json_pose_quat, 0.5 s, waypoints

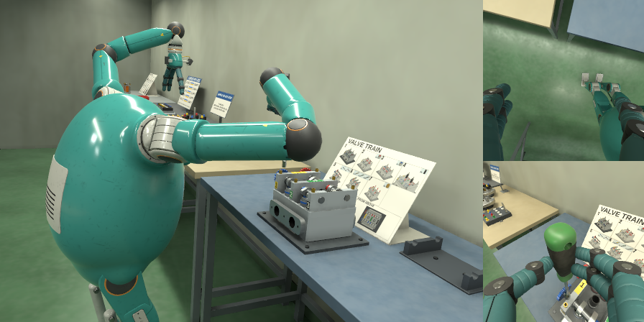R 479 -136 1236, 72 50 -48, 58 -82 1, 22, tips 0 -21 145, 12 21 146, -12 17 145. L 337 430 1255, 0 0 -100, 0 -100 0, 126, tips 0 75 145, 12 -74 147, -12 -74 147. Base. Camera -417 -1158 1400, 56 79 -24, 82 -56 7
{"right": {"position": [0.479, -0.136, 1.236], "rotation": [0.150, -0.820, -0.263, -0.486], "gripper": 0.022, "thumb": [0.000, -0.021, 0.145], "index": [0.012, 0.021, 0.146], "middle": [-0.012, 0.017, 0.145]}, "left": {"position": [0.337, 0.430, 1.255], "rotation": [0.001, 1.000, 0.000, 0.002], "gripper": 0.126, "thumb": [0.000, 0.075, 0.145], "index": [0.012, -0.074, 0.147], "middle": [-0.012, -0.074, 0.147]}, "base": [0.000, 0.000, 0.000]}

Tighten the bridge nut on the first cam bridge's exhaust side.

{"right": {"position": [0.554, -0.141, 1.244], "rotation": [0.245, -0.751, -0.440, -0.427], "gripper": 0.007, "thumb": [0.000, 0.003, 0.135], "index": [0.012, -0.004, 0.135], "middle": [-0.012, -0.001, 0.137]}}
